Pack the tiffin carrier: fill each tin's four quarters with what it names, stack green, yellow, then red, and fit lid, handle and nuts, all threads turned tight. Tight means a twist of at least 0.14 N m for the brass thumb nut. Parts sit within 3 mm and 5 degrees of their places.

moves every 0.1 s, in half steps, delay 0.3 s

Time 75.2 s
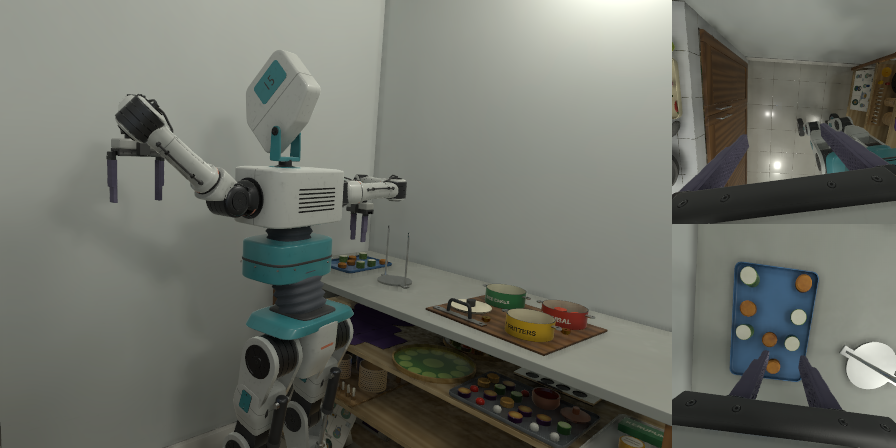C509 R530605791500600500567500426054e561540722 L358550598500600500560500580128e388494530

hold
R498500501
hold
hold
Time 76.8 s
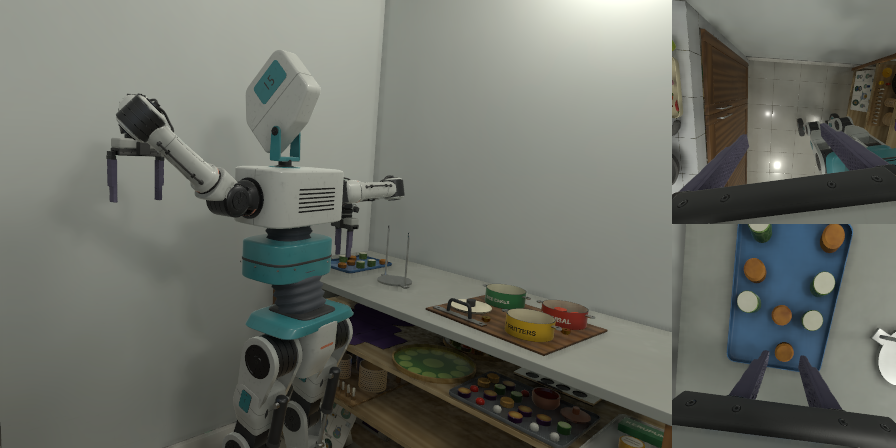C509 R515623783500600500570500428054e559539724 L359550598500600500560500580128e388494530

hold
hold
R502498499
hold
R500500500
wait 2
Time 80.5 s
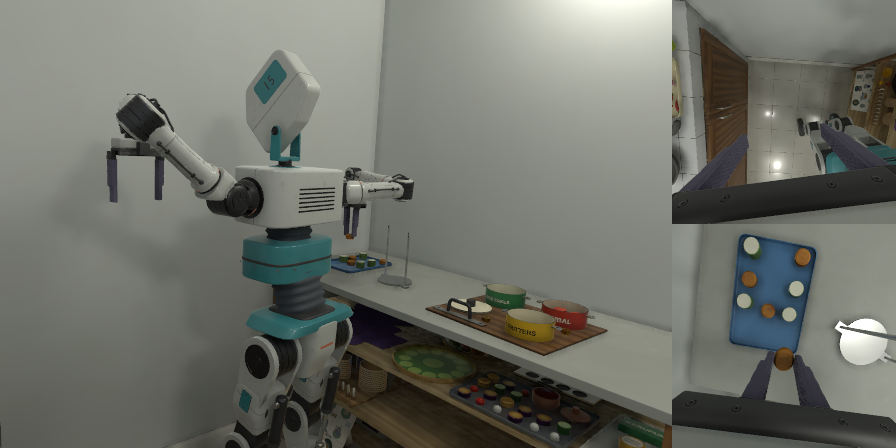C509 R522595774500600500570500429035e567538713 L359550598500600500560500580128e388494530

R516444477500498500500e505452472
R510464486e503466478
R504484493e500480490
R502496499
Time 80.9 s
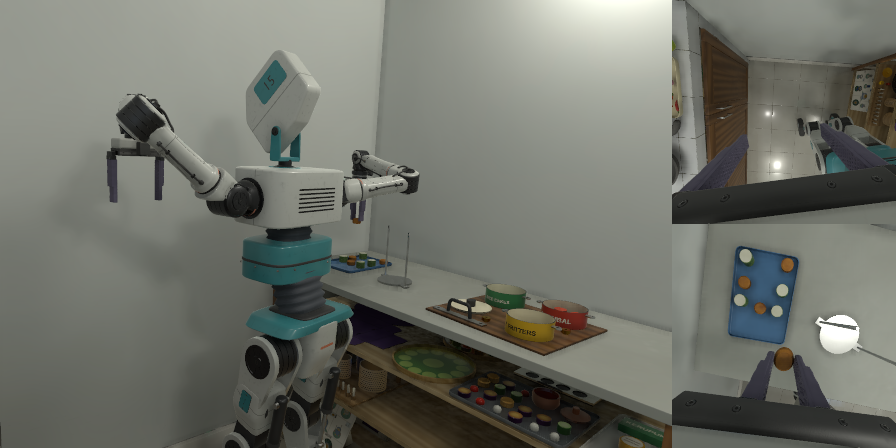C509 R528577766500600500571500429035e570529706 L359550598500600500560500580128e388494530

hold
hold
hold
hold
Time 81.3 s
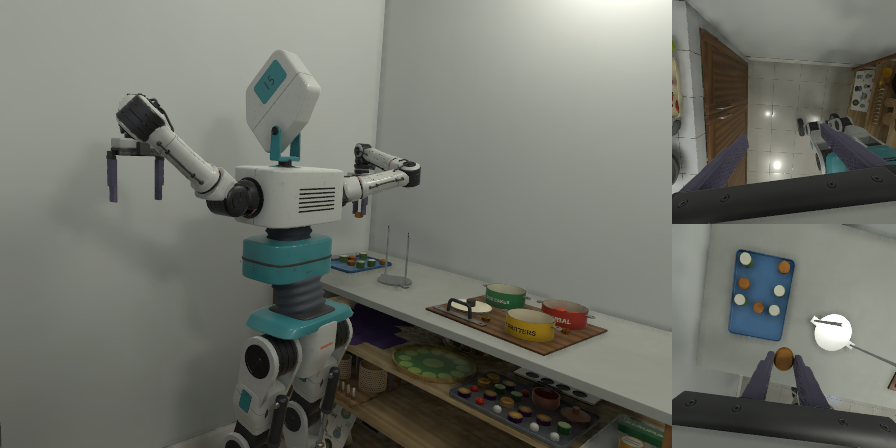C509 R529572764500600500571500430035e570524703 L359550598500600500560500580128e388494530

hold
R498502500
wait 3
B499500498
B497500491
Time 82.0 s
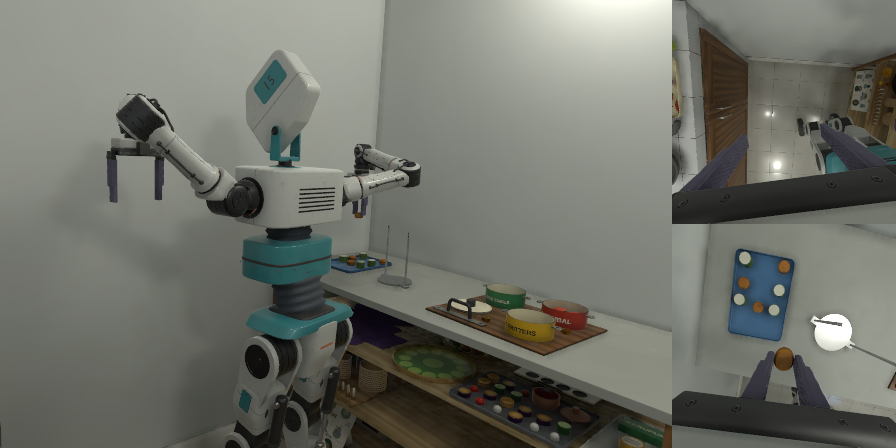C509 R529572764500600500571500430035e570524703 L359550598500600500560500580128e388494530

B493500481
B489500471
R504500499 L502498500 B486501462
B483501453
R502498499 B480501445
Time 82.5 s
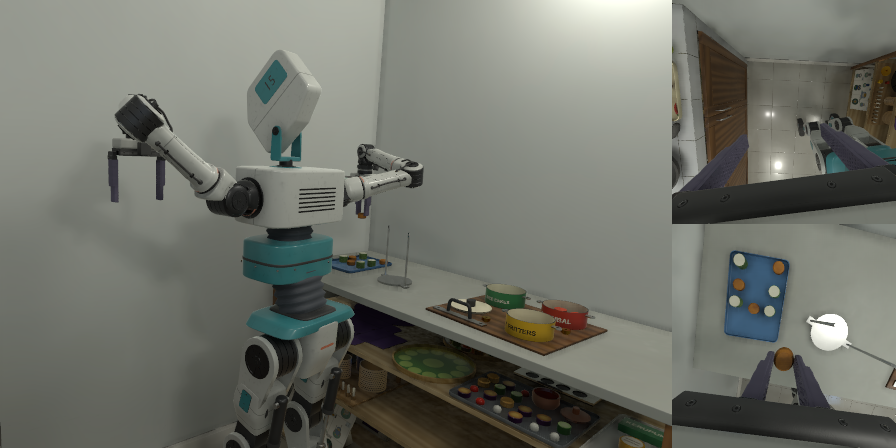C509 R533572762500600500570500428035e574524700 L359550599500600500562500579128e387494531

L502500500 B478501439
L502500500 B476501433
B474502428
B473502425
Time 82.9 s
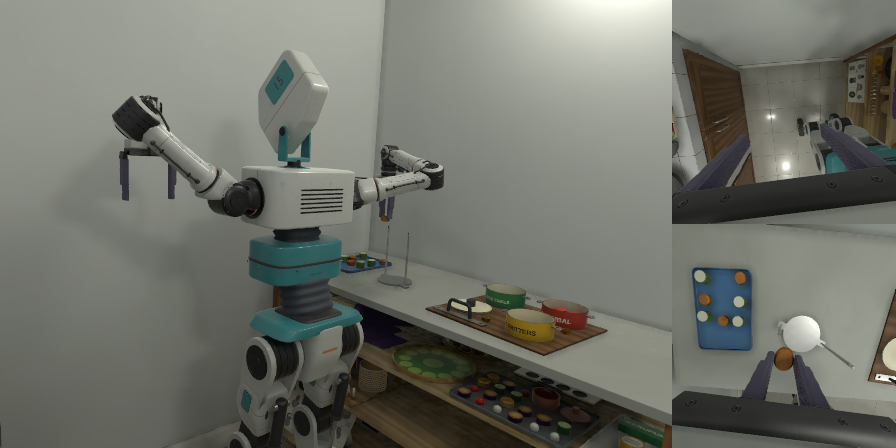C509 R561572747500600500558500419035e591524680 L364550612500600500573500568128e382494540

R500500498 L500500500 B473502423
B472502422
B472502423
B473502424
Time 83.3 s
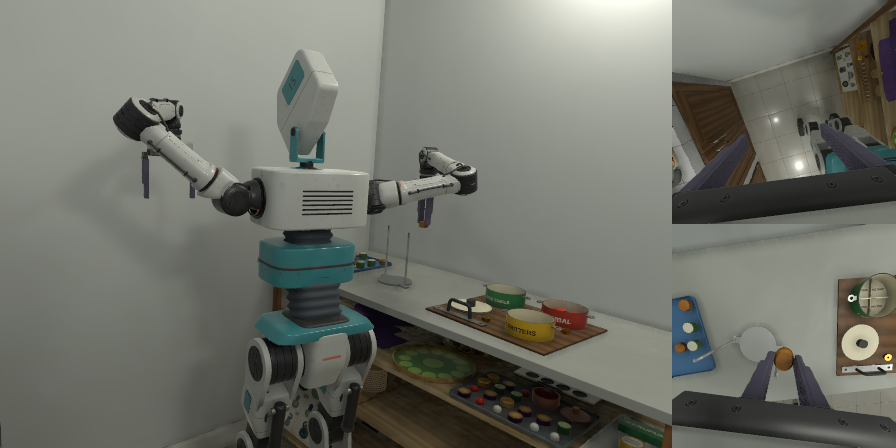C509 R596572717500600500539500408035e610524645 L374550629500600500586500551128e376494555

B474502427
B475502432
B477501437
L498500500 B480501443
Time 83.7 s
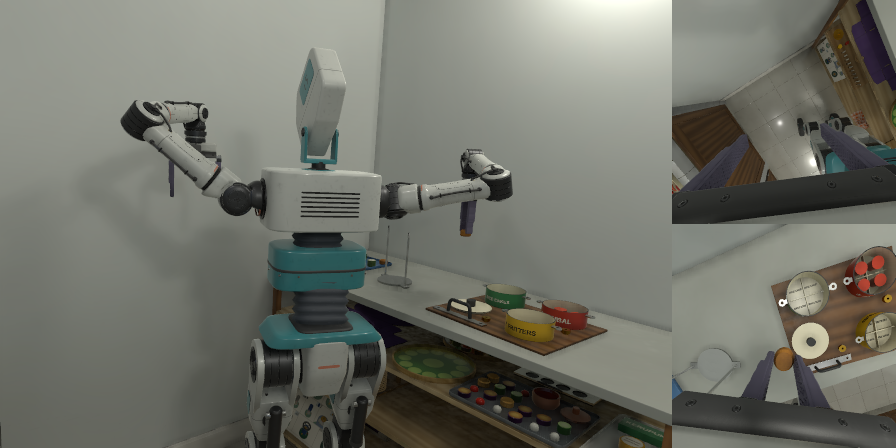C509 R626572676500600500516500401035e622524603 L390550644500600500596500529128e373493572

R500500502498500500500 B483501451
B485501459
L498502500 B488500468
R500498500 B492500478
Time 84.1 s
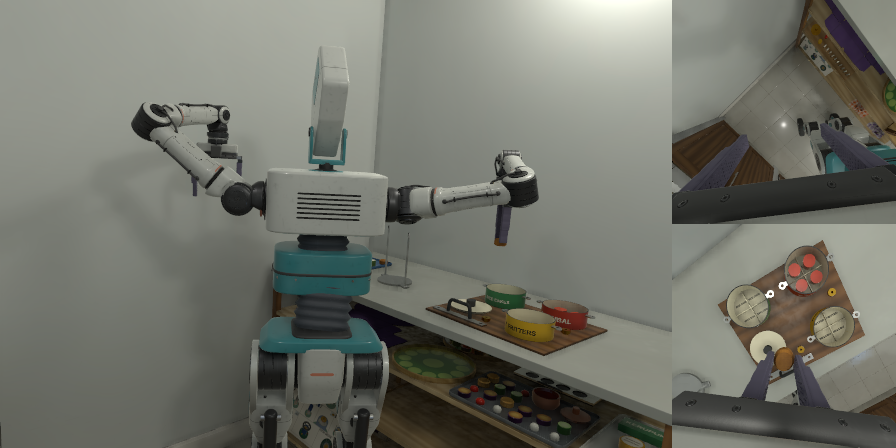C509 R642572638500600501496501400035e624524567 L404550654500600500600500509128e374494586

R500500502 B496500487
R499500506 L498500501
hold
R500500500
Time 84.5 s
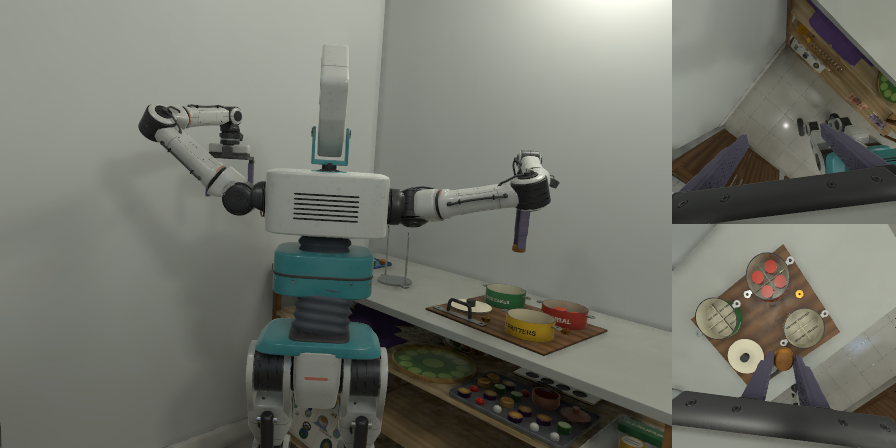C509 R648572617500600500485500401035e623524549 L413550657500600500600500499128e376494593

hold
hold
hold
R506514493e492492490
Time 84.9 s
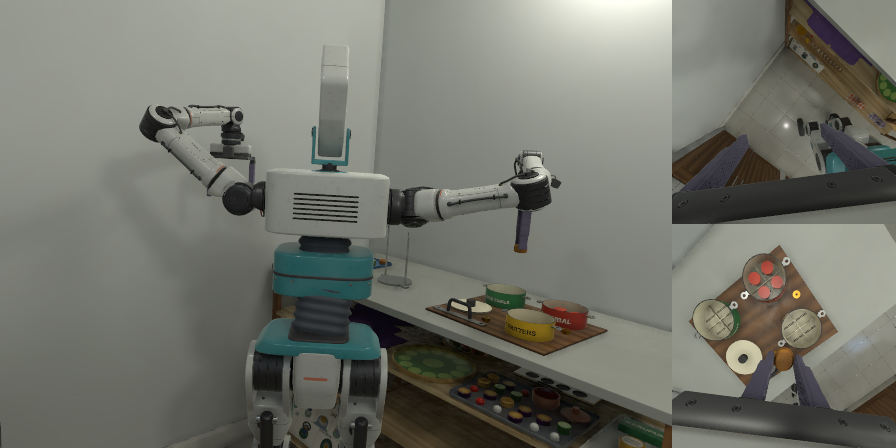C509 R648572617500600500485500401035e623524548 L413550658500600500600500498128e375494594

R514532485e485480484
R524552479
R531568473
R535578467
R536580463
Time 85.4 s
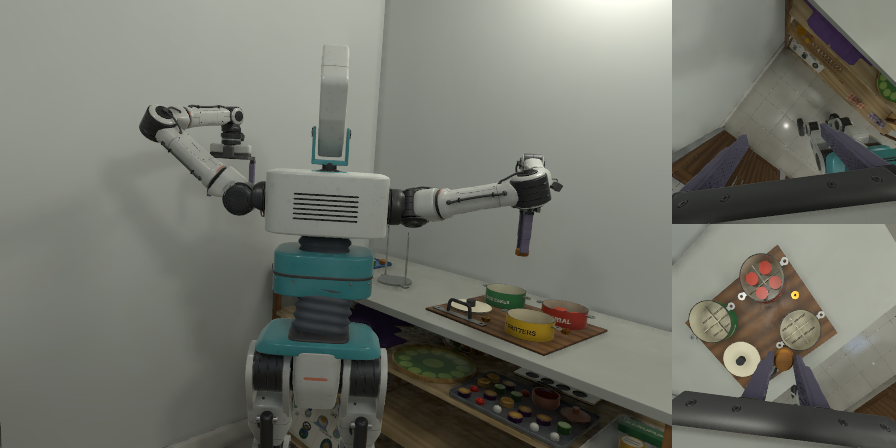C509 R649576615500600500484500401035e621522547 L413550658500600500600500498128e375494594

R538582464
R537582466500498500500e500520492
R532578471
R524572477
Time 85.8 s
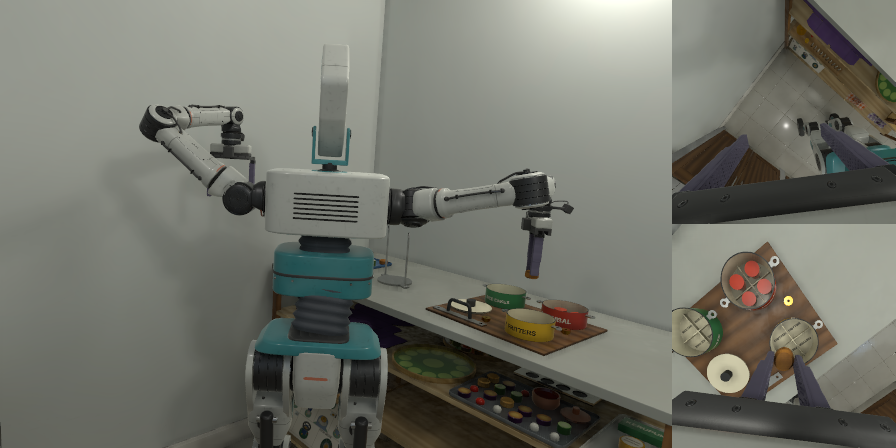C509 R657592608499600500484500401035e620523543 L413550658500600500600500498128e375494594

R514554485500500498500
R506534493
R502516499
hold
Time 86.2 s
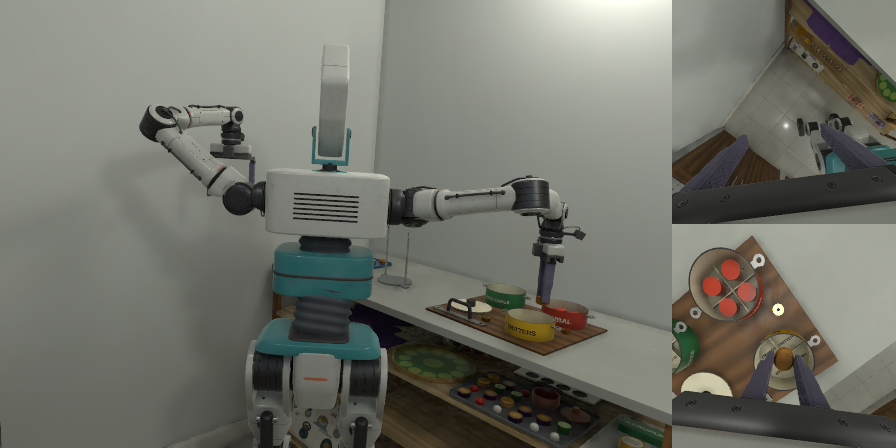C509 R664610601499600500485499401035e620527542 L413550658500600500600500498128e375494594

R500500500
hold
R500502498
R500518498
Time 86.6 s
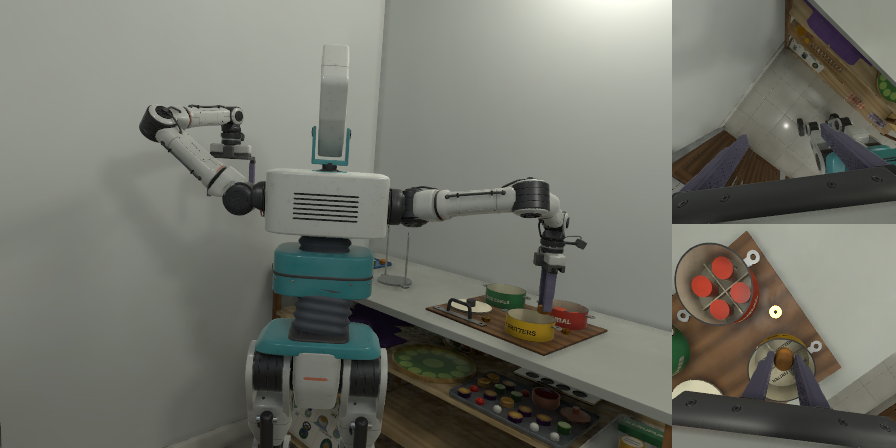C509 R665615601500600500485500401035e621528543 L413550658500600500600500498128e375494594

R500538498
R502554500e508516508
R502560500e512524511
R500550502e510518511
R500534500500500500510e504504507
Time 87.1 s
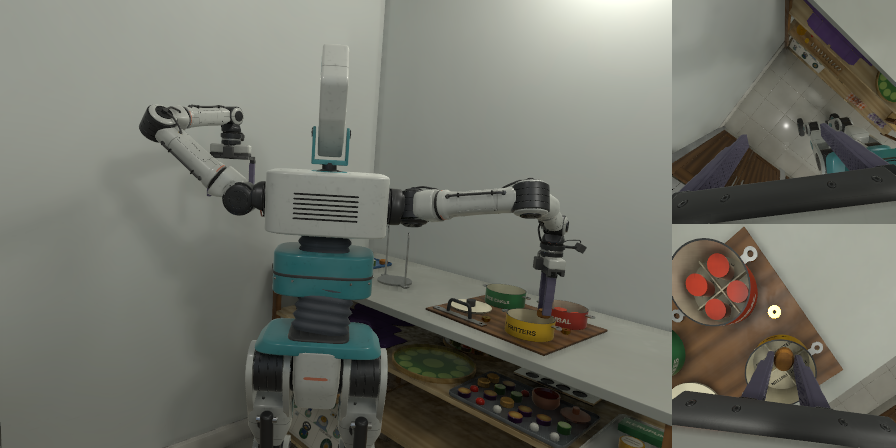C509 R665619600500600500485500401035e621528543 L413550658500600500600500498128e375494594

R498516500e503502505
hold
R500500500
hold
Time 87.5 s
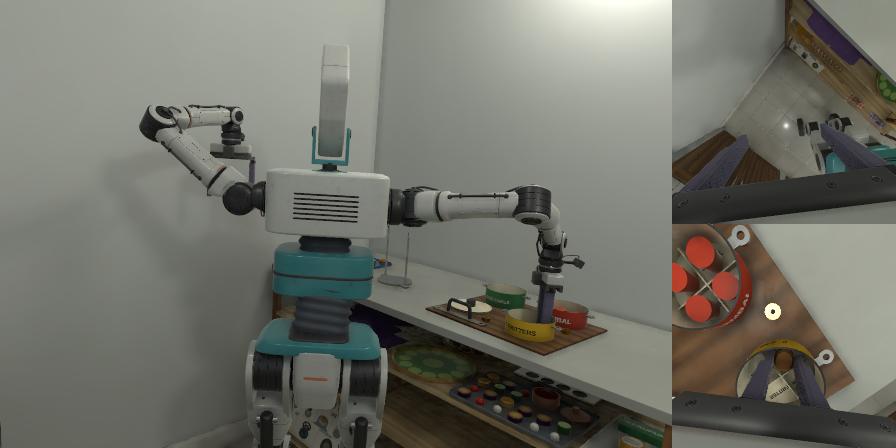C509 R665630600500600500485500401035e623532546 L413550658500600500600500498128e375494594

hold
hold
hold
R500484500
R500466500
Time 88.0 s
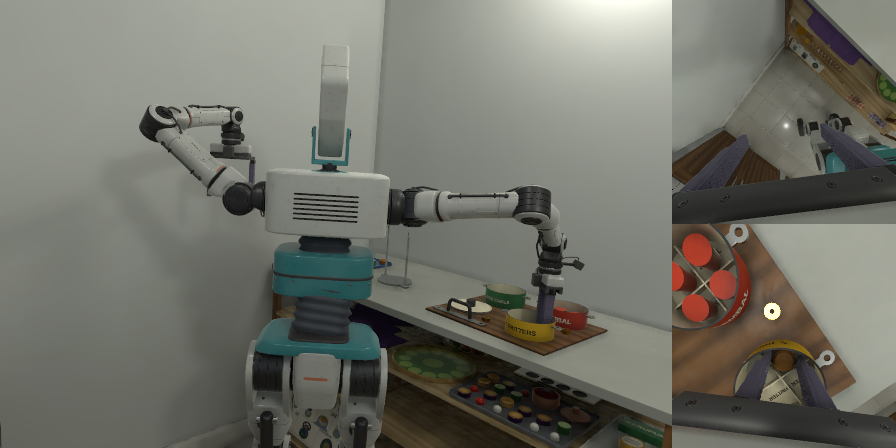C509 R665631600500600500485500401045e623532546 L413550658500600500600500498128e375494594

R500446500
R500432502500498500503
R500436510500484500500
R499448522500470500505e501500502
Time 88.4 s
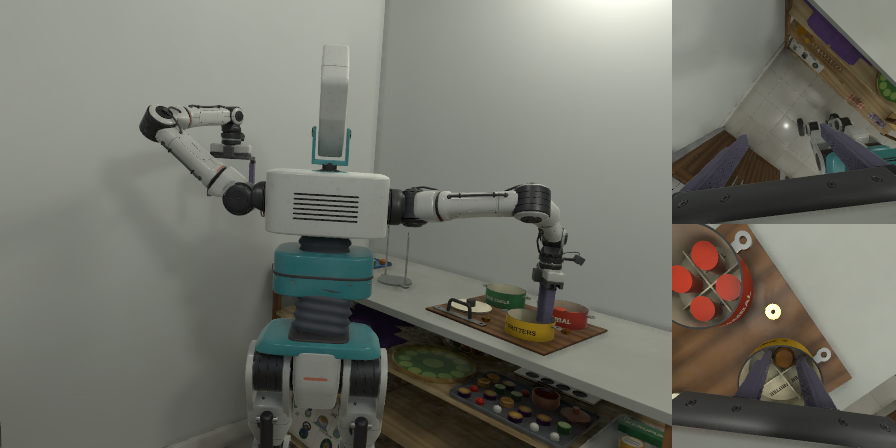C509 R665626600500600500485500401045e623531545 L413550658500600500600500498128e375494594

R499458529500466500500
R501466531500464500500
R499474529500464500500
R500478525500468500503
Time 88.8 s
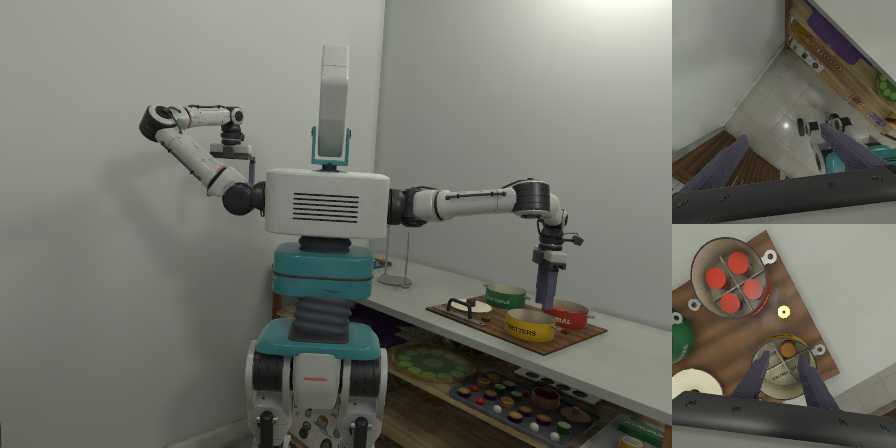C509 R665612604500600500500500400050e621528544 L413550658500600500600500498128e375494594

R500484518500476500500
R499490512500484500500
R501494506
hold
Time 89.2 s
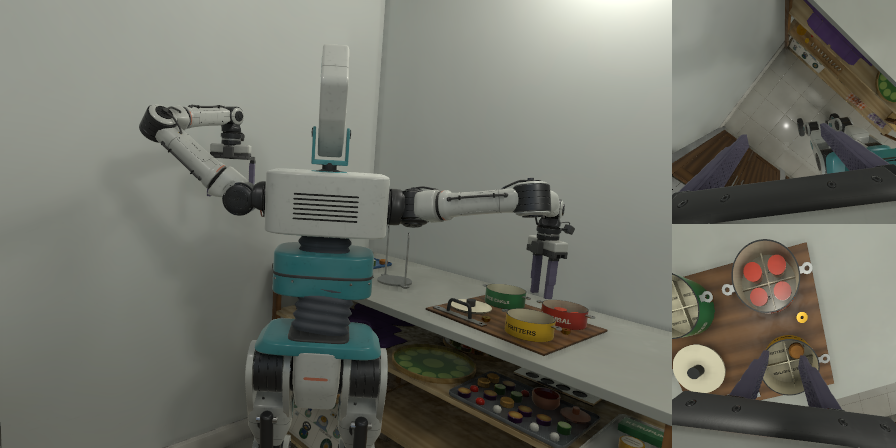C509 R665606610500600500526500403053e623528547 L413550658500600500600500498128e376494594

hold
hold
B501500502
B505500509
B510500519
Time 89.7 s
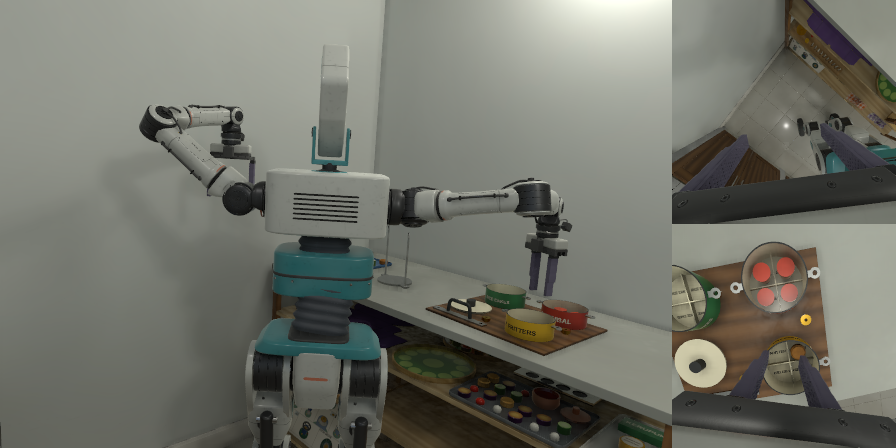C509 R665605611500600500531500405053e624528548 L413550658500600500600500498128e376494594

B515500529
R499500504 L498502501 B520501538
B525501547
R498500501500498500500 B529501555
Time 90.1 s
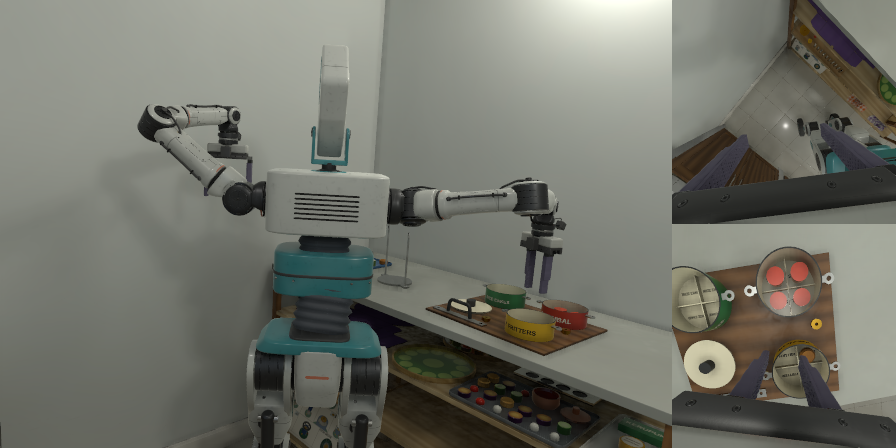C509 R663605620500600500534500406053e624528554 L410550657500600500600500502128e375494592

R499500504 B532502561
L500500500 B535503567
B537503572
L498500500 B539502575
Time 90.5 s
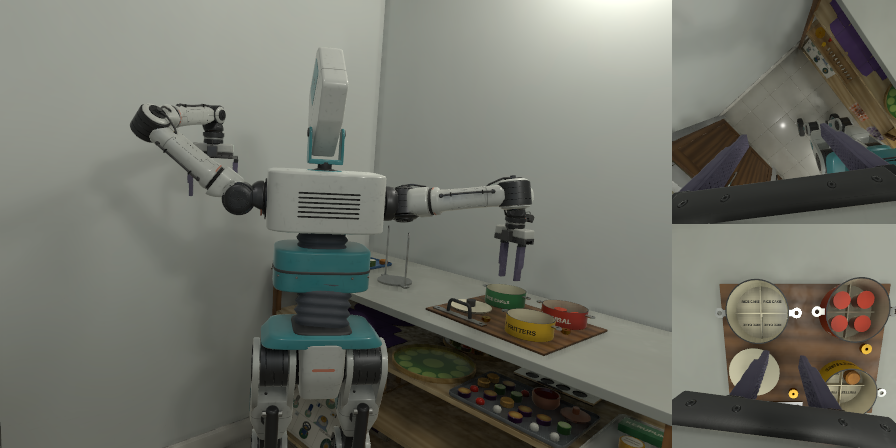C509 R653606657500600500549501413053e626528583 L397550654500600500598500517128e373494585

B540503577
B541503578
B540503578
R498500500 B539503576
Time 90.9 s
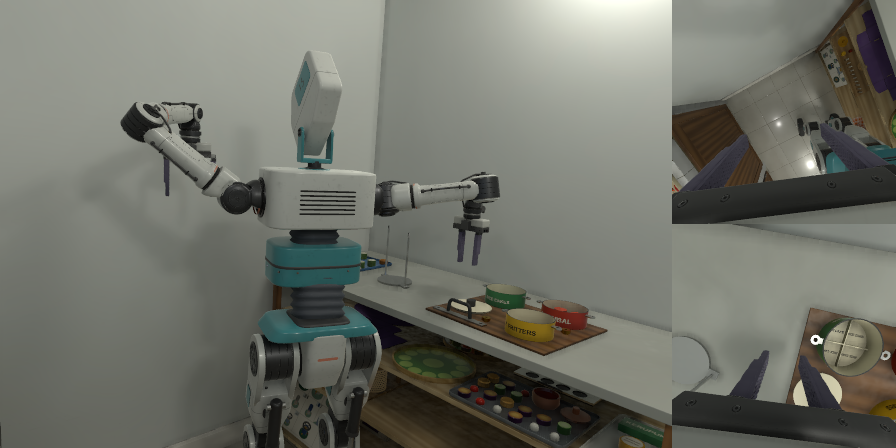C509 R628605708500600500567500426053e619528628 L380550647500600500592500539128e372494574

R500500500500500500500 B538503573
B536502569
B533502564
R500500498 B530502557
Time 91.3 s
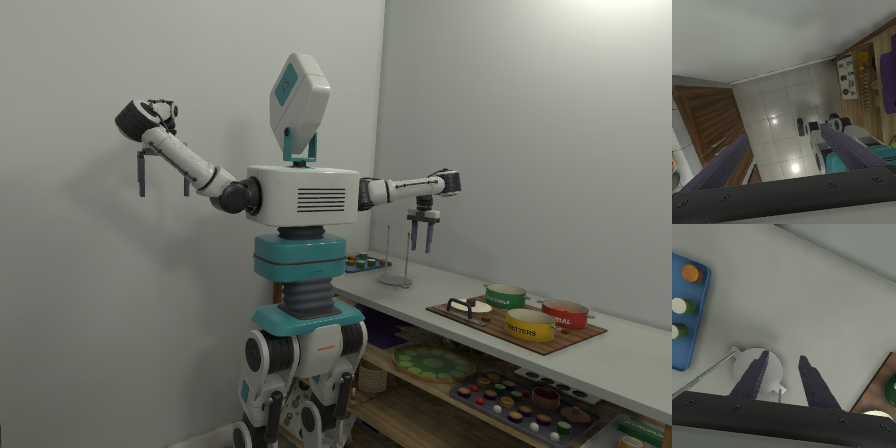C509 R591606753500600500583500444053e600528673 L364550635500600500580500560128e373494562

B526501550
R502500499 B521501542
L502500500 B517500533
R503500497 B512500523
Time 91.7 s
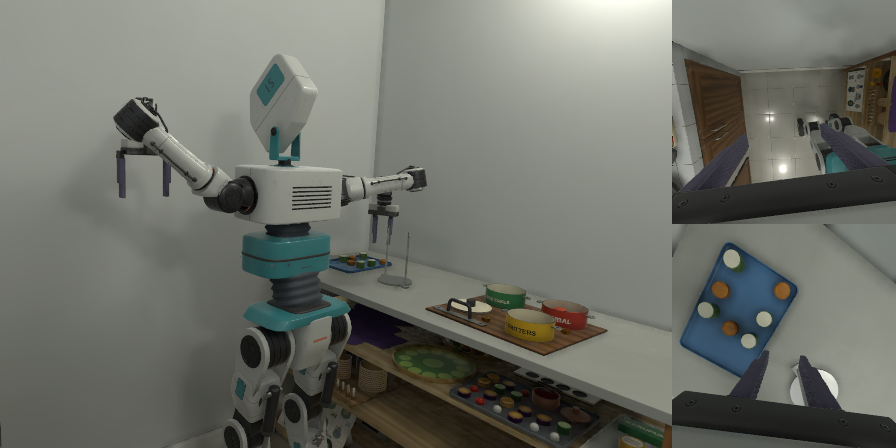C509 R557606780500600500591500459053e577528708 L354550624500600500569500573128e377494553

R502500499 B507500513
R504500499 L502498500
hold
hold
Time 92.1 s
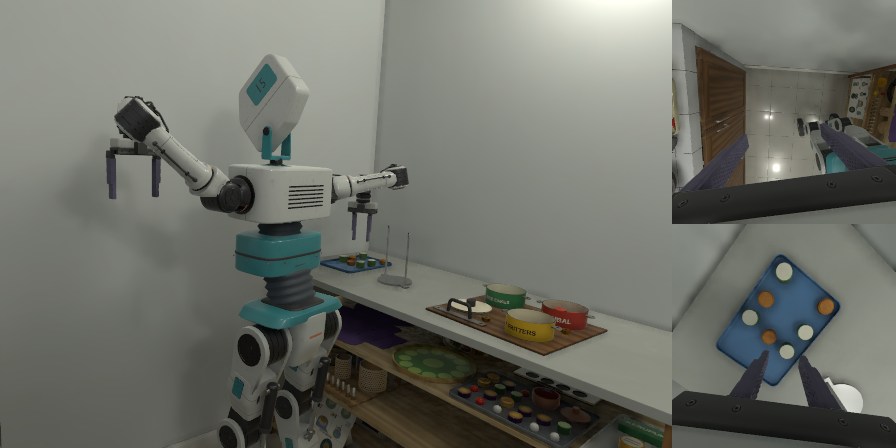C509 R534606793500600500595500470053e562528723 L349550616500600500560500580128e379494548

hold
L498502501
hold
L500500500
